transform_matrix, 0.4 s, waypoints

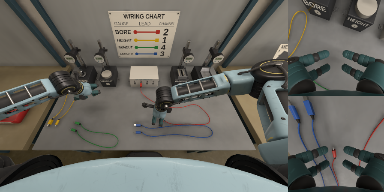R 348 -77 50, 4 2 -100, 98 -20 3, 30, tips 19 -23 109, 19 23 109, -19 23 109, -19 -23 109. L 456 307 126, 41 7 -91, 30 -95 6, 26, tips 19 21 109, 19 -21 109, -19 -21 109, -19 21 109. Base. Head 0 57. Camera 123 1 619, 54 0 -84, 0 -100 0
right matrix: 0.199 0.979 0.038 0.348 0.980 -0.200 0.017 -0.077 0.025 0.034 -0.999 0.050; gripper: 0.030; thumb: 0.019 -0.023 0.109; index: 0.019 0.023 0.109; middle: -0.019 0.023 0.109; ring: -0.019 -0.023 0.109
left matrix: 0.862 0.302 0.407 0.456 0.301 -0.951 0.068 0.307 0.408 0.064 -0.911 0.126; gripper: 0.026; thumb: 0.019 0.021 0.109; index: 0.019 -0.021 0.109; middle: -0.019 -0.021 0.109; ring: -0.019 0.021 0.109
base: 0.000 0.000 0.000
head: -0.002 0.999

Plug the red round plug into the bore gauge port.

right matrix: 0.082 0.997 0.000 0.340 0.997 -0.082 -0.005 -0.080 -0.005 0.000 -1.000 0.033; ring: -0.019 -0.024 0.109
left matrix: 0.862 0.302 0.407 0.456 0.302 -0.951 0.068 0.307 0.408 0.064 -0.911 0.126
head: -0.004 0.998
